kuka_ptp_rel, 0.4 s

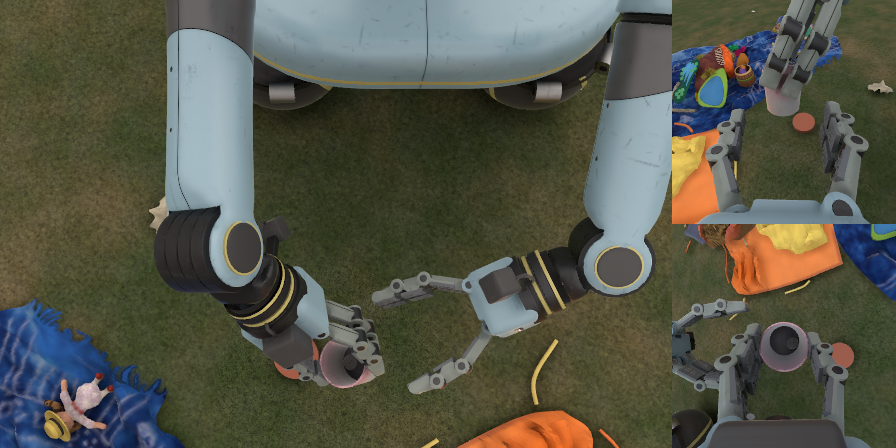R joints 24 -6 83 28 -60 -27, 540 -89 211, 37 49 -79, 35 -86 -37, 48. L joints 30 -8 54 74 -56 57, 518 -34 200, 34 -86 -38, -94 -32 -14, 80. Torso joints 23. Camera 560 -100 888, -24 0 -97, 0 100 0

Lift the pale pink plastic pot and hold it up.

R: PTP_REL {A1 -0.02, A2 -0.03, A3 0.05, A4 -0.04, A5 -0.02, A6 0.00}
R: GRIP(44.5)
L: PTP_REL {A1 7.00, A2 -2.89, A3 -13.72, A4 3.18, A5 4.51, A6 -7.32}
L: GRIP(75.2)
